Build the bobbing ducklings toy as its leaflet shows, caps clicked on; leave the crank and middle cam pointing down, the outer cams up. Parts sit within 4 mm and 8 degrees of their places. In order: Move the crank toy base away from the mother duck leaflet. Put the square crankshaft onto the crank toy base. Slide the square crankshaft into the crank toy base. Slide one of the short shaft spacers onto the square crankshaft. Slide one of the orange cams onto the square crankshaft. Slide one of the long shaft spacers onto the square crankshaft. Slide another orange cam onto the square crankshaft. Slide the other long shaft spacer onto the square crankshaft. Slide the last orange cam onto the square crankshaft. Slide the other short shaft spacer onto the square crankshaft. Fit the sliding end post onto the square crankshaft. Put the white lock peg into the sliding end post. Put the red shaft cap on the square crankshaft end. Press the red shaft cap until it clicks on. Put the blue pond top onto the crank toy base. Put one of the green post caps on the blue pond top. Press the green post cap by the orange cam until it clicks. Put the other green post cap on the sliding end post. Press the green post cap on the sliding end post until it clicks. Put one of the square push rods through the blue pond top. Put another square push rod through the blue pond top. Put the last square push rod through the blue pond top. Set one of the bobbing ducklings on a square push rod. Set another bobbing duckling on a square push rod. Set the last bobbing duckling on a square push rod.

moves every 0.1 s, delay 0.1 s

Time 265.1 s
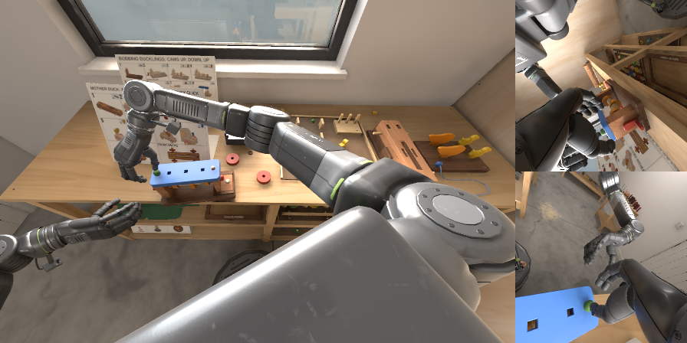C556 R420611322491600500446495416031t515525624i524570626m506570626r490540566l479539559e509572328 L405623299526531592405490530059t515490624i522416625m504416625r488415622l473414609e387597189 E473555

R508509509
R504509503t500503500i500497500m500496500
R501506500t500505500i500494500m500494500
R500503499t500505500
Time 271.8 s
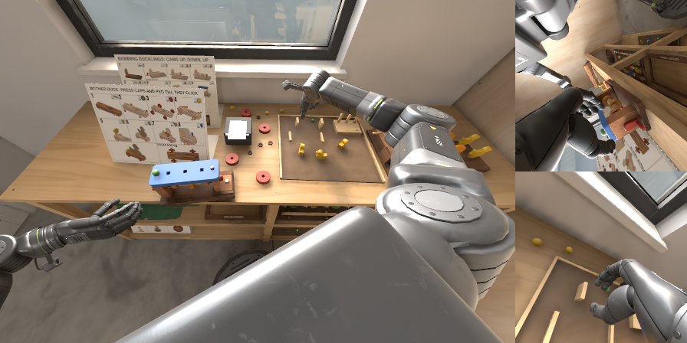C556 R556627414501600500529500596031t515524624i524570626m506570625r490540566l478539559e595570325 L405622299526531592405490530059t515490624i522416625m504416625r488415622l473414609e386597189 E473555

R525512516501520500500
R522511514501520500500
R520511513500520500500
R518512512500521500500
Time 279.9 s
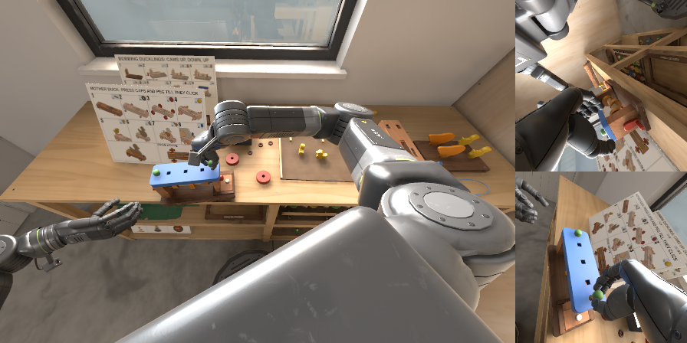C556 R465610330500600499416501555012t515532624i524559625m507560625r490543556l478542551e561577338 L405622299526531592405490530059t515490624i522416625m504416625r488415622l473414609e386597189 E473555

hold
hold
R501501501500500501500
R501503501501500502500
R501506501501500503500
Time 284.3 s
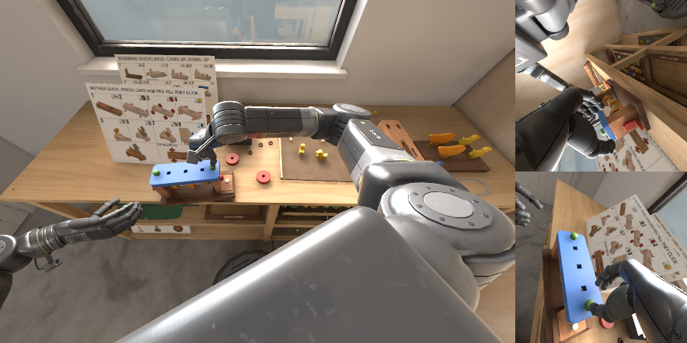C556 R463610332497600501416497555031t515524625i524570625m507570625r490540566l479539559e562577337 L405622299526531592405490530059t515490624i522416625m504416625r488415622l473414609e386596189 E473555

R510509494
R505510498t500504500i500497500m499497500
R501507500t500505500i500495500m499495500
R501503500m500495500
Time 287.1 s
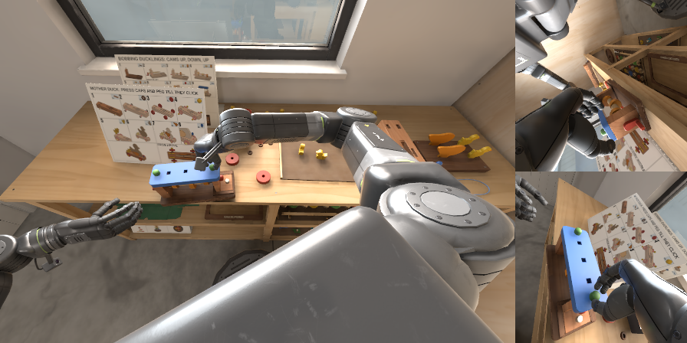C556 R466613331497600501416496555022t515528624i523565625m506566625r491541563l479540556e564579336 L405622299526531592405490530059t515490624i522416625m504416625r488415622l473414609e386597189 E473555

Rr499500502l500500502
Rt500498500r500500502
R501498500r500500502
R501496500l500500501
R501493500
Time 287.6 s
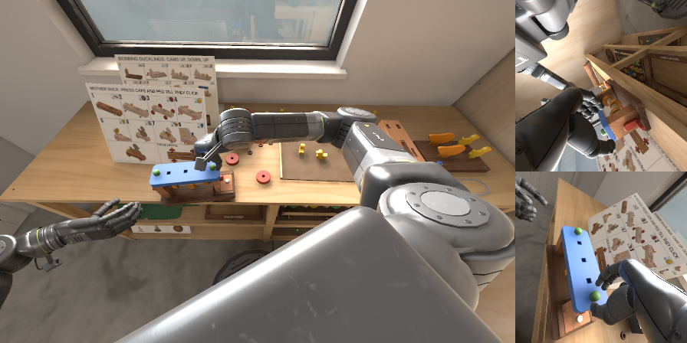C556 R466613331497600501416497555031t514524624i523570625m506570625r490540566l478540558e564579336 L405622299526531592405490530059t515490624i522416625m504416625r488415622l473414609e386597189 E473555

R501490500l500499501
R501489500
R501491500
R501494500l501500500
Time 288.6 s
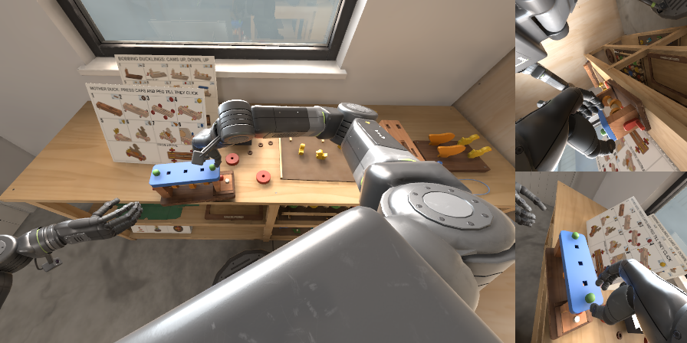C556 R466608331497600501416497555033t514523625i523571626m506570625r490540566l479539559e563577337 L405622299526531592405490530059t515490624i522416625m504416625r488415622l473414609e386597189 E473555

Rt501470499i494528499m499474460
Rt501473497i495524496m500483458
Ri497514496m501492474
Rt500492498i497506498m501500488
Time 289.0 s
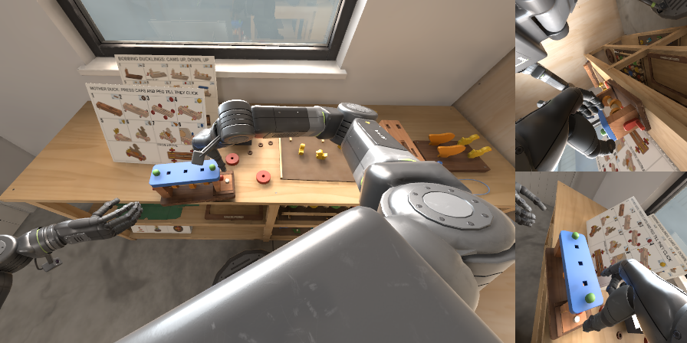C556 R466608331497600501416497555065t515493624i518602625m505544582r490540566l479539559e563577337 L405622299526531592405490530059t515490624i522416625m504416625r488415622l473414609e386597189 E473555

Rm501500495
Rm500500496
hold
R503499502t500505501i499494501
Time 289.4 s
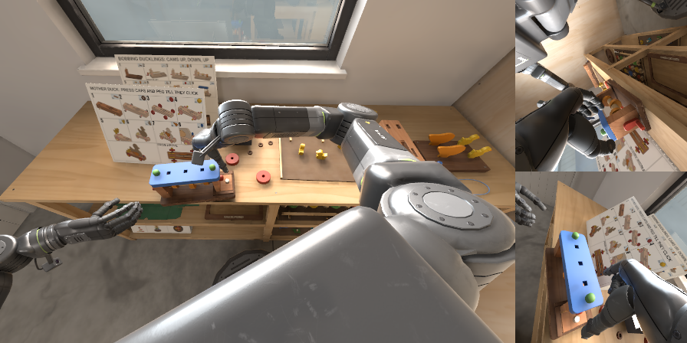C556 R466608331497600501416497555071t515488623i515604624m506544575r490540566l479539559e563577337 L405622299526531592405490530059t515490624i522416625m504416625r488415622l473414609e386597189 E473555

R508498505t500511501i500488501
R517497510t500512501i500488501
R528496517t500513500i500492499e533490495
R538497524500502500500t500512500i500492499e543487491
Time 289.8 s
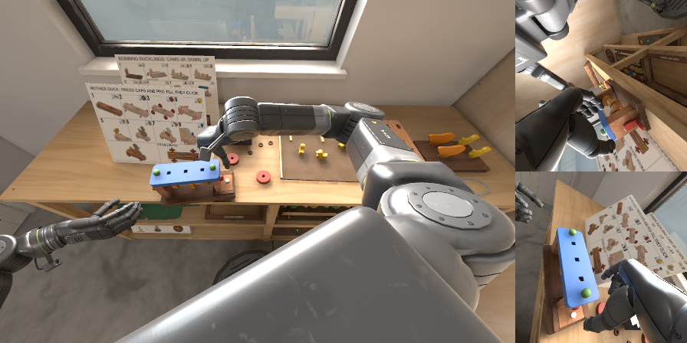C556 R470607334497600501416497555053t515499624i515592626m506543574r490540566l479539559e567576337 L405622299526531592405490530059t515490624i522416625m504416625r488415622l473414609e387597189 E473555

R546497529500504500500t500513500i500489500e549486486
R550500531500507500500t500513500i500488500e550486482
R551501531500510500500t500512500i500488500
R549502530499513500500t500510500i500488500
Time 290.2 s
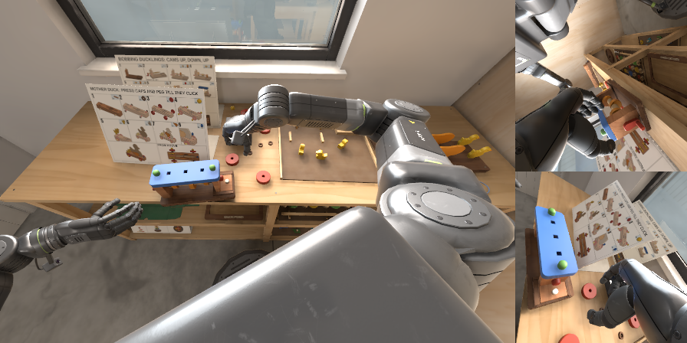C556 R488607346497600502420496560032t515514624i515579625m506543574r490540566l479539559e586570331 L405623299526531592405490530059t515490624i522416625m504416625r488415622l473414609e386597189 E473555

R550502531499514500500t500509500i500490500
R549503532499514499500t500508500i500495500
R549504532500514499500t500502500i500496500
R550504532500514499500t500503500
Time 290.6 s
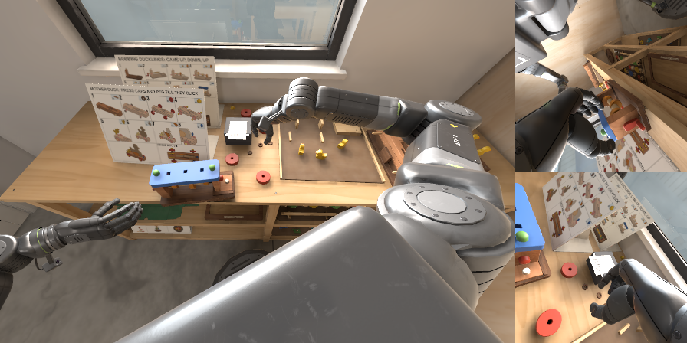C556 R511609360497600501436497576016t515525624i515569626m506543574r490540566l479539559e604564320 L405622299526531592405490530059t515490624i522416625m504416625r488415622l473414609e386597189 E473555

R549504531500513500500t500502499i500494499m500500499r500500499l500500499
R549505531500513500500t500501500i500499500m500501500r499500500l500500501
R549505531500513500500t500501500l500500501
R549506531500513499500m500500501r500500501l500500501
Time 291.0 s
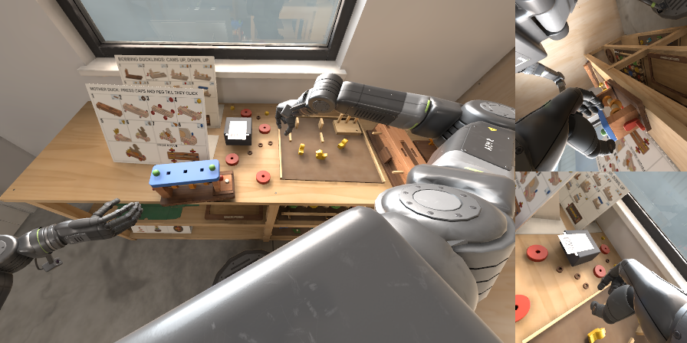C556 R528611371497600501449498586013t515526624i515566625m506543573r490540566l479539559e611559314 L405622299526531592405490530059t515490624i522416625m504416625r488415622l473414609e386597189 E473555

R548505531500513499500
R548506531499513499500
R548506531500512499500
R548507531500513500500
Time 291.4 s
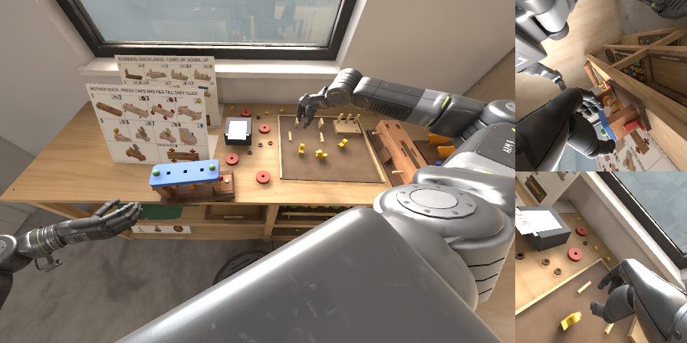C556 R549613384499600500465499594014t515526624i515567626m506543574r490540566l479539560e616556309 L405622299526531592405490530059t515490624i522416625m504416625r488415622l473414609e386597189 E473555

R548507531500513500500
R549507531500514499500
R547507531500514499500
R547508531500514499500
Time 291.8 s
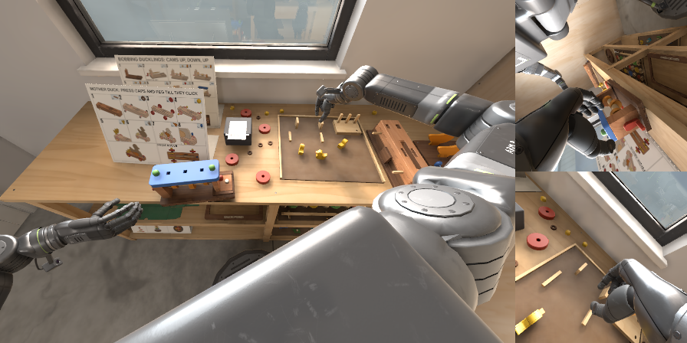C556 R571617398499600500486500599014t515526624i515567626m506543574r490540566l479539560e616556308 L405622299526531592405490530059t515490624i522416625m504416625r488415622l473414609e386597189 E473555

R548509531500513499500
R547510530500511499500e491506511
R547511530500508499500
R543510529501505500500
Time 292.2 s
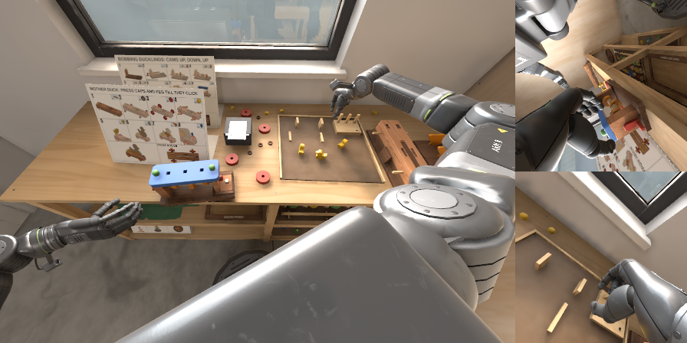C556 R591621411499600500501500600014t515526624i515567626m506543574r490540566l479539560e612559313 L405622299526531592405490530059t515490624i522416625m504416625r488415622l473414609e386597189 E473555

R538511524
R528509518
R518506512
R509502507
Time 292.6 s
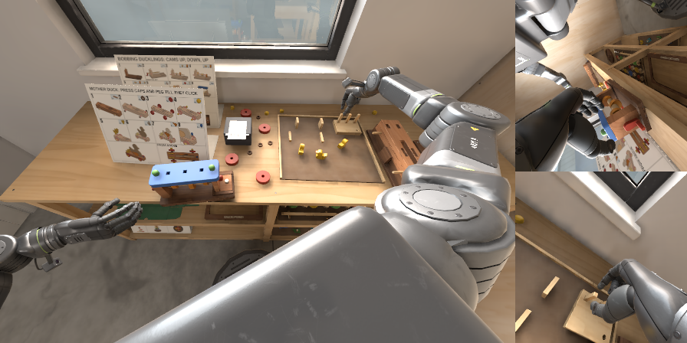C556 R603625419499600500503500600014t515526624i515567626m506543574r490540566l479539560e606563318 L405622298526531592405490530059t515490624i522416625m504416625r488415622l473414609e386596189 E473555

hold
R500499500
hold
hold
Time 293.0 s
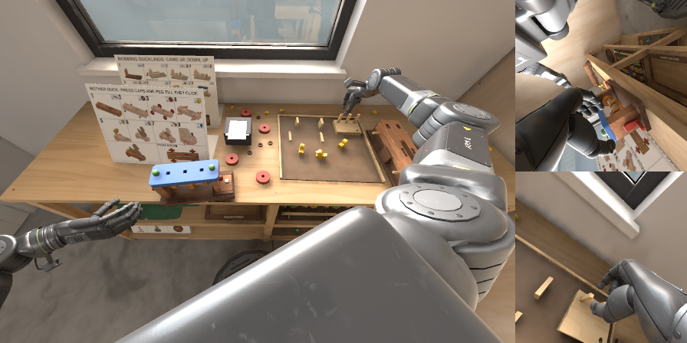C556 R604626420499600500503500600014t515526624i515567626m506543574r490540566l479539560e605564319 L405622298526531592405490530059t515490624i522416625m504416625r488415622l473414609e386596189 E473555

hold
hold
R498498499
hold
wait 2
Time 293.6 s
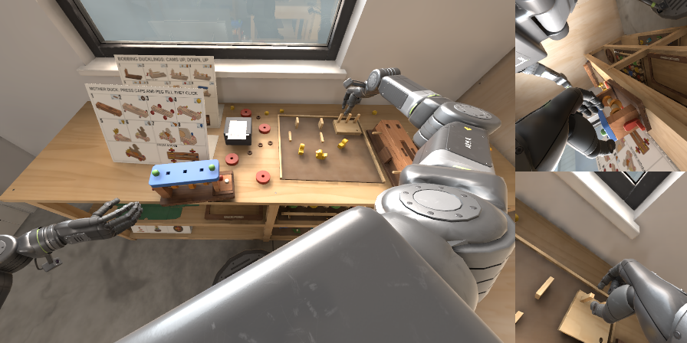C556 R604626420499600500503500600014t515526624i515567626m506543574r490540566l479539560e606564318 L405622299526531592405490530059t515490624i522416625m504416625r488415622l473414609e386597189 E473555

R499505500500500499500
R498511500
R498514500
R498513500t500503500i500497500
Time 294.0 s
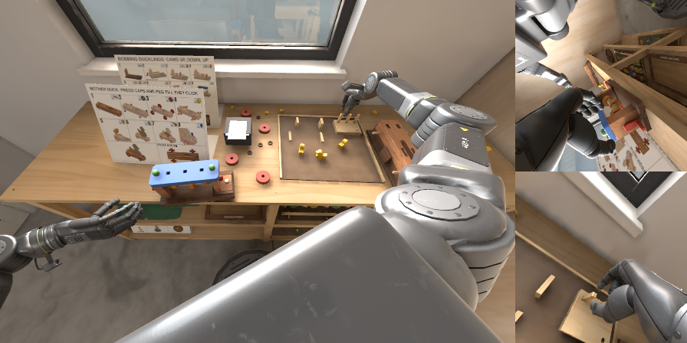C556 R604629420500600500503500600014t515526624i515567626m506543574r490540566l479539560e605565319 L405622299526531592405490530059t515490624i522416625m504416625r488415622l473414609e386597189 E473555

R499509500t500505500i500495500
R499504500i500494500
R499500500t500504500i500494500
Rt500504500i500494500
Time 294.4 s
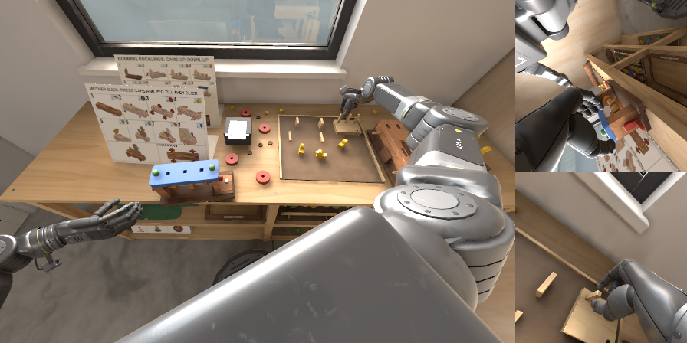C556 R604632420500600500503500600007t515531624i516562626m506543574r490540566l479539560e604567319 L405622298526531592405490530059t515490624i522416625m504416625r488415622l473414609e386597189 E473555

Rt500504500i501494500
Rt500504500i501494500
Rt500504500i501494500
Rt500502499i500496498
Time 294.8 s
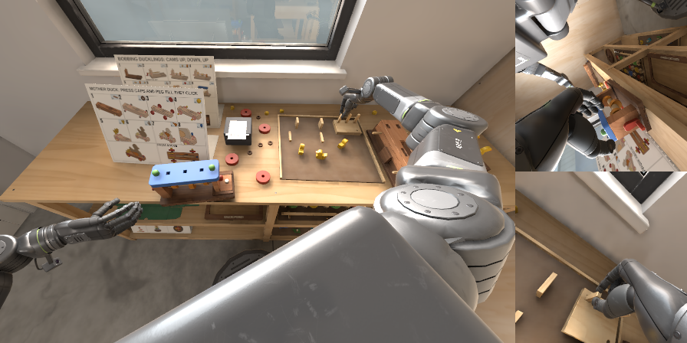C556 R604632420500600500503500600001t515534625i516557627m506543574r490540566l479539560e604567320 L405622298526531592405490530059t515490624i522416625m504416625r488415622l473414609e386597189 E473555

Rt500506498i501492497m500500498r500500498l500500498
Rt501511496i502489495m500500497r500500497
Rt501513496m500500497l501500497
R500497499i502489496m500500497r500500497l501501497
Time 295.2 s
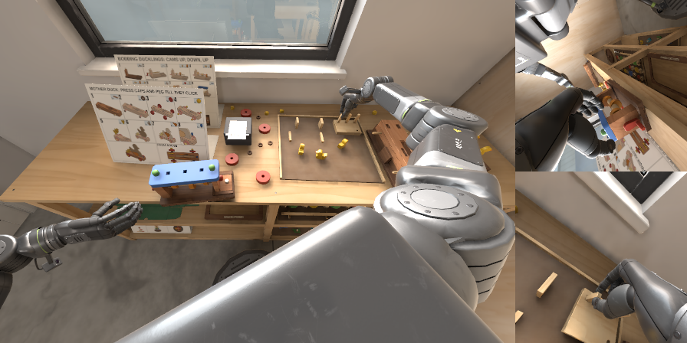C556 R604632420500600500503500600000t515535624i516555625m506543572r490540564l479539558e604567320 L405622298526531592405490530059t515490624i522416625m504416625r488415622l473414609e386597189 E473555

R500495499m500500497r500500497
R498489498m500500497r500500497l501500498
R494482497m500500497r500500497l500500498
R486475492
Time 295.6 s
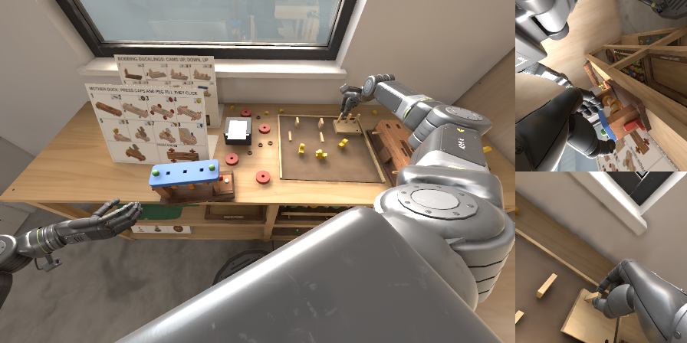C556 R603630420500600500503500600000t515535624i516555626m506543569r490540561l479540555e604566319 L405622298526531592405490530059t515490624i522416625m504416625r488415622l473414609e386597189 E473555

R476471487499500500500m500500497r500500497l500500498
R467471481499499500500
R460472477500498500500t502511497m500500497r500501498l500501498
R456476475500495500500
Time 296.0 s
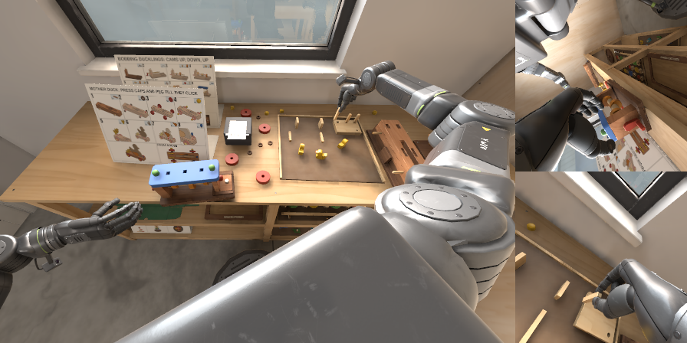C556 R591618413501600500502500600000t515535624i516555626m506544565r491540558l479540553e611559313 L405622299526531592405490530059t515490624i522416625m504416625r488415622l473414609e386597189 E473555

R453478474499491500500
R452480473499487500500m500501498r499501499l500501499
R454483474499484500500
R453483474499481500500
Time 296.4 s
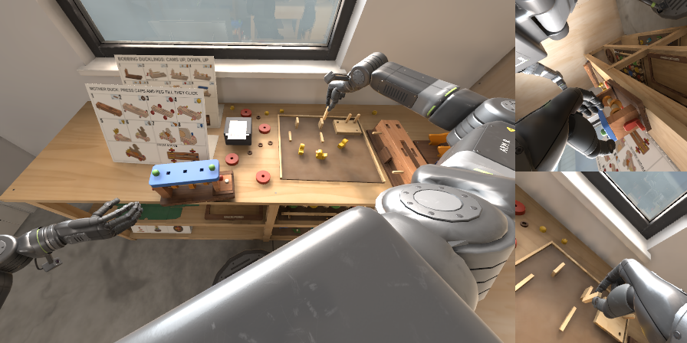C556 R572610402501600500486500599000t515535624i516555626m506544563r490541557l478542551e615556310 L405622299526531592405490530059t515490624i522416625m504416625r488415622l473414609e386597189 E473555

R451483473498480500500r500501499
R451484473498480500500
R450485473499480500500e496498506
R450485472499480500500
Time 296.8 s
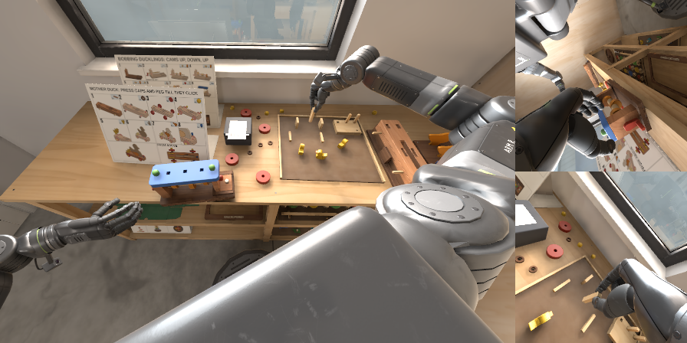C556 R552603391502600499459502591000t515535624i516555626m506545563r490542556l478542551e614555311 L405622299526531592405490530059t515490624i522416625m504416625r488415622l473414609e386597189 E473555

R450485472499481500500
R450487472499481500500
R449487472499481500500
R450488473499482499500
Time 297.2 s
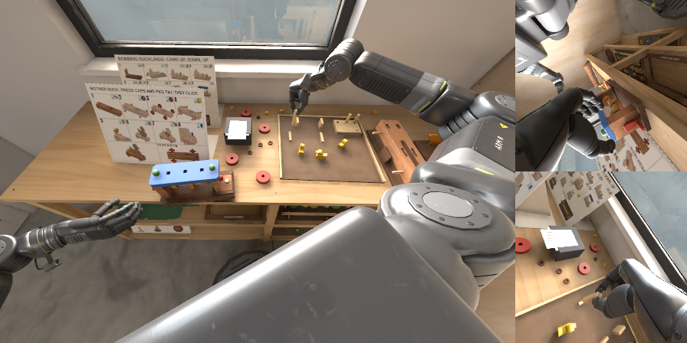C556 R532598380503600499436503577000t515535624i516555626m506545563r490542556l478542551e610557316 L405622299526531592405490530059t515490624i522416625m504416625r488415622l473414609e386597189 E473555

R449488472499482499500
R450489472499482500500
R450490471499482500500
R450491471499481500500e471504522
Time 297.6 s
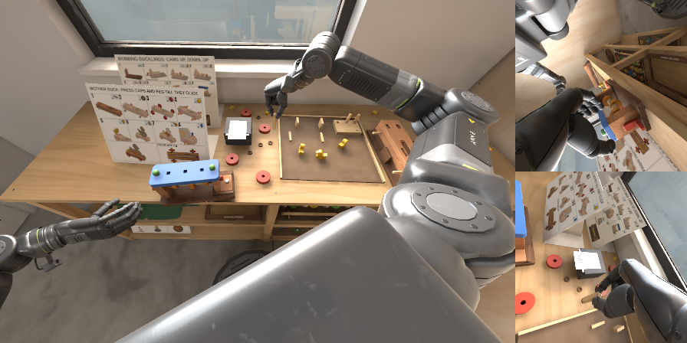C556 R515594369504600499421504561000t515535624i516555626m506545563r490542556l478542551e603559322 L405622299526531592405490530059t515490624i522416625m504416625r488415622l473414609e386596189 E473555

R450491472499481500500t503512496r500501500
R450492472499481500500
R449493471499481500500
R450494471499480500500
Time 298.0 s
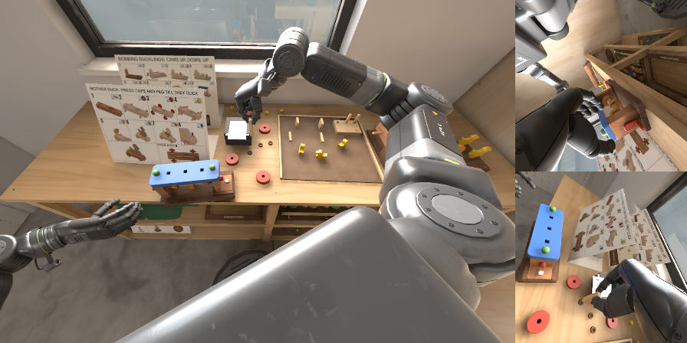C556 R491591356505600499406505534000t516536624i516556626m506545563r490543556l478542551e585562334 L405622299526531592405490530059t515490624i522416625m504416625r488415622l473414609e386597189 E473555

R451496472499480500500
R452497472499480500500
R454499473500481500500e455500512
R454501473500483500500
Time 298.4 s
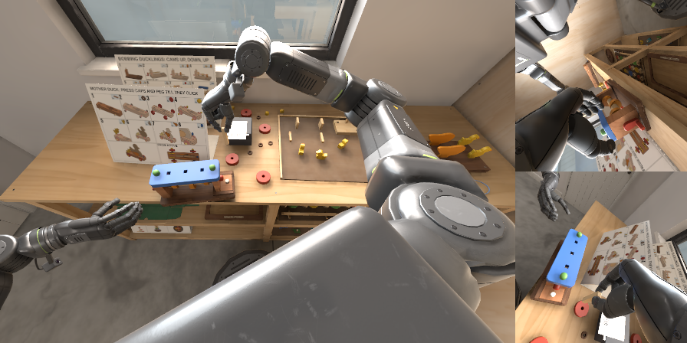C556 R474590346506600499401506510000t516536624i516556626m506545563r490543556l478542551e571564339 L405622299526531592405490530059t515490624i522416625m504416625r488415622l473414609e386597189 E473555

R454503473500486500500
R454507473499491500500
R456512474500495501500
R461515477500497501500
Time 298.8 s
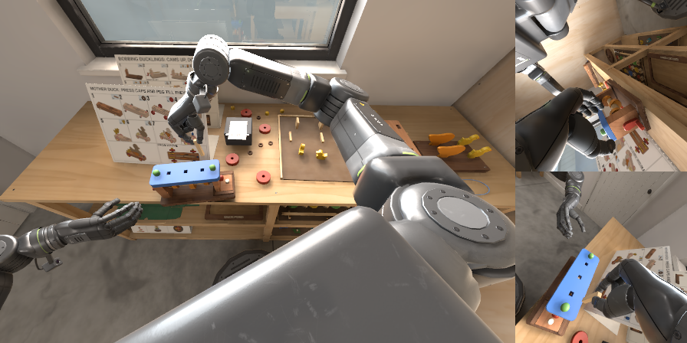C556 R455592336507600499400507493000t516536624i516556626m506545563r490543556l478542551e552564342 L405623299526531592405490530059t515490624i522416625m504416625r488415622l473414609e386597189 E473555

R470516481t501511497
R479514487
R489510493
R495505496
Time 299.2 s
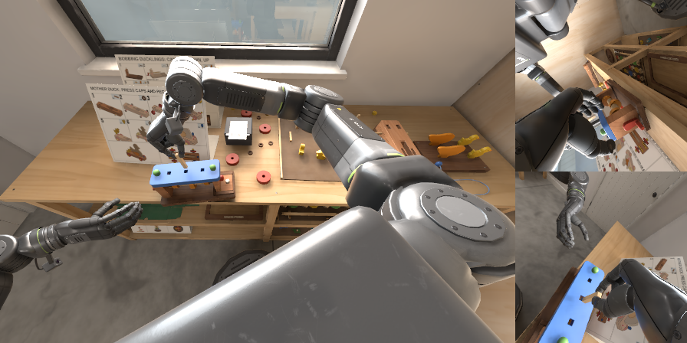C556 R443599329506600500401506490000t516536624i516556626m506545563r490543556l478542551e540568340 L405623299526531592405490530059t515490624i522416625m504416625r488415622l473414609e387597189 E473555

hold
hold
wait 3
R503499500
hold
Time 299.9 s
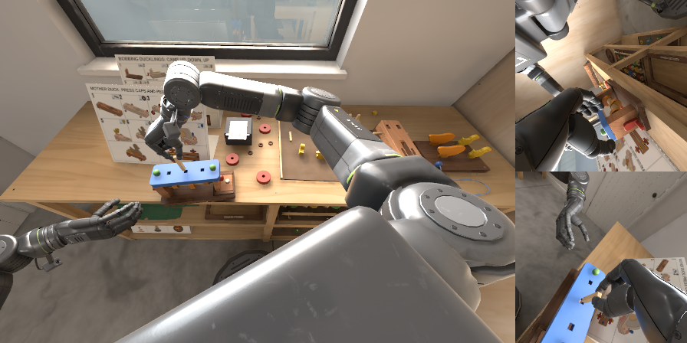C556 R442600328506600500401506491000t516536624i516556626m506545563r490543556l478542551e538569340 L405623299526531592405490530059t515490624i522416625m504416625r488415622l473414609e387597189 E473555

R503499500
hold
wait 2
R502500499500500501500
R502502499500499503500
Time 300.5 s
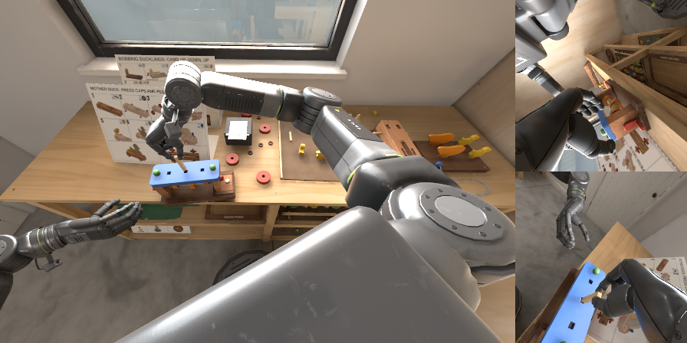C556 R443600328506600500401506491000t516536624i516556626m506545563r490543556l478542551e539569340 L405623299526531592405490530059t515490624i522416625m504416625r488415622l473414609e387597189 E473555

R503504500501498504500
R504505500501498505500
R503506500
R502507499500499502500
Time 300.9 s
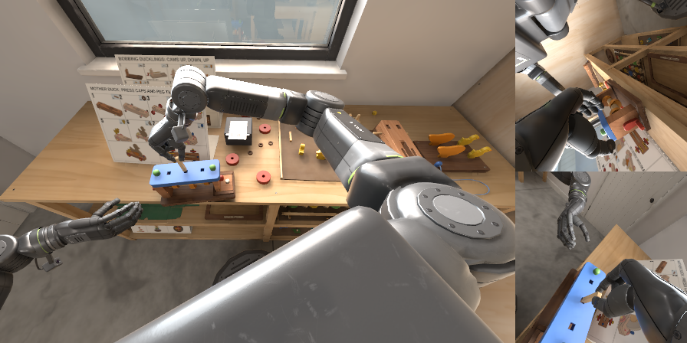C556 R443601328501600501401501489000t516536624i516556626m506545563r490543556l478542551e542571340 L405623299526531592405490530059t515490624i522416625m504416625r488415622l473414609e387597189 E473555

R501505500
R501503500
R501501500
hold
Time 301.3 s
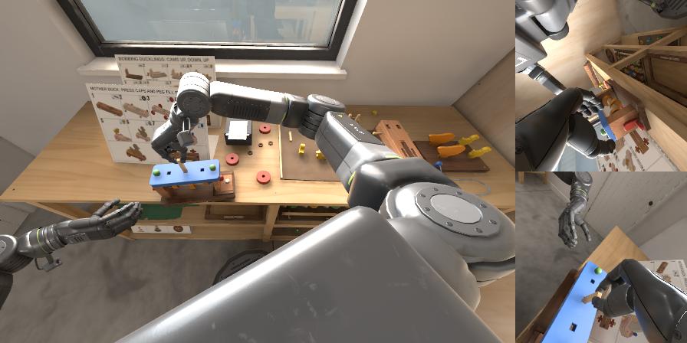C556 R443604328499600501401500488000t516536624i516556626m506545563r490543556l478542551e543573339 L405623299526531592405490530059t515490624i522416625m504416625r488415622l473414609e387597189 E473555

hold
R502501500
R502504500
R501509500e502502500
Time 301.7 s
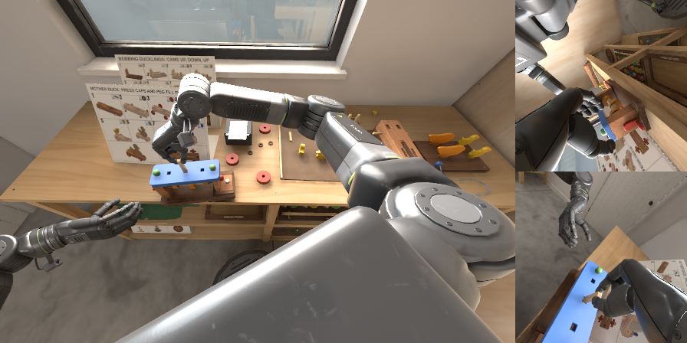C556 R443605328499600501401500488000t516536624i516556626m506545563r490543556l478542551e543573339 L405623299526531592405490530059t515490624i522416625m504416625r488415622l473414609e387597189 E473555

R501514500
R501516500
R501518500t500509497i501491497
R501514500t500503499i500497499
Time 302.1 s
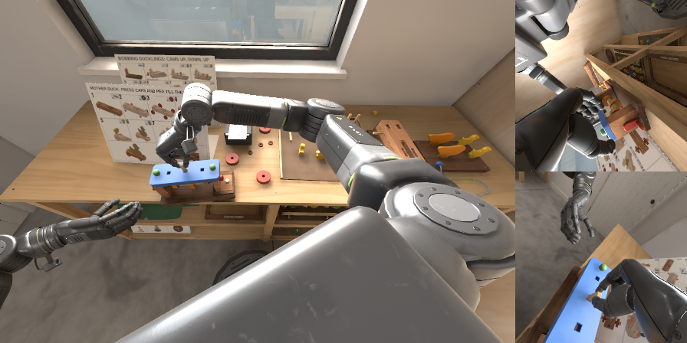C556 R443611328499600501401500488000t516536624i516556626m506545563r490543556l478542551e544576338 L405622299526531592405490530059t515490624i522416625m504416625r488415622l473414609e386596189 E473555

R502511500t500499500i500501500
R501506500500500501500t500499500i500501500
Rt500498500i500502500
R501498500t501498500i500502500
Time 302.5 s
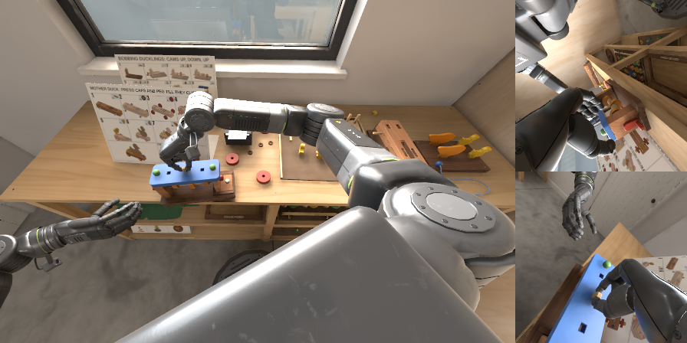C556 R443615328499600501401499488002t516534625i516557626m506545563r490543556l478542551e544578338 L405622299526531592405490530059t515490624i522416625m504416625r488415622l473414609e386596189 E473555

R502493500t500494500i499507500m500500502r500499501l500499501
R506486502t500494500i499508500r500500503l500500503
R511479505t499496500m500499507r500499504l500499504
R521474510m500499504r500499503l501497504
